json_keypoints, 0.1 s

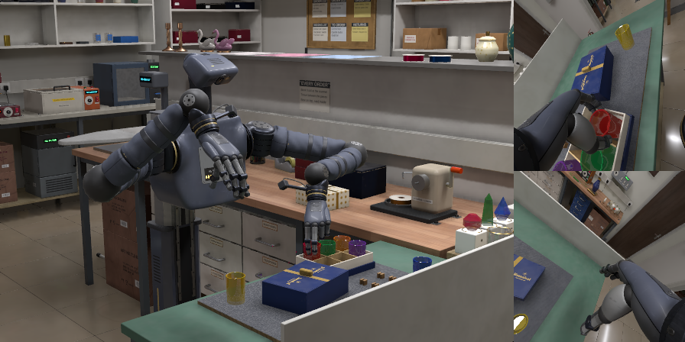R 548 -307 356, 0 0 -100, 100 0 0, 96, tips 15 -12 123, 21 106 124, 4 106 125, -13 107 122, -28 104 102. L 436 103 90, 0 4 -100, -67 74 2, 45, tips 15 -15 124, 24 -75 125, 7 -75 126, -10 -42 56, -22 -42 51. Base. Camera 1796 -1343 737, -73 66 -21, 67 74 -1
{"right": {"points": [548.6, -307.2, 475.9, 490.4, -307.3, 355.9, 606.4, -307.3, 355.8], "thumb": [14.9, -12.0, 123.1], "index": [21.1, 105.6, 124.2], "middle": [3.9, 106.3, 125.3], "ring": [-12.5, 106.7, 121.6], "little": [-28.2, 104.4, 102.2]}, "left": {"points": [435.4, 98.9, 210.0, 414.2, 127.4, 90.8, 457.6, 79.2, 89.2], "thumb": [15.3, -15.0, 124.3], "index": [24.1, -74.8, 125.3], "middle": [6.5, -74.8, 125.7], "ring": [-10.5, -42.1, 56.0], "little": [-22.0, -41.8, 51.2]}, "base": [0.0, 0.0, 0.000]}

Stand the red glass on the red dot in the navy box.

{"right": {"points": [548.6, -307.7, 475.8, 490.5, -307.7, 355.8, 606.5, -307.7, 355.7]}, "left": {"points": [435.4, 99.1, 203.3, 419.2, 122.2, 84.0, 452.7, 85.0, 82.8], "thumb": [15.9, -27.7, 122.5], "index": [22.7, -69.2, 124.4], "middle": [6.1, -68.4, 123.4], "ring": [-10.2, -42.0, 56.0], "little": [-21.6, -41.7, 51.1]}}
